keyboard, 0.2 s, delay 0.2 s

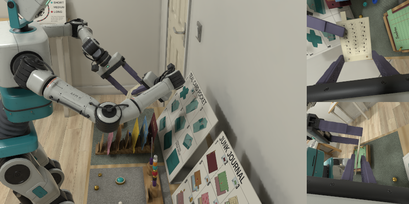R -55 693 1339, -58 56 59, 69 73 -1, 17. L -76 700 1424, 69 72 0, -71 68 18, 85. Base. Camera 865, 1 48 88, 100 -2 0

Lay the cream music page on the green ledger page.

R> d15 r13 s20 l1 L> a9 f4 w2 q1 j4 x10
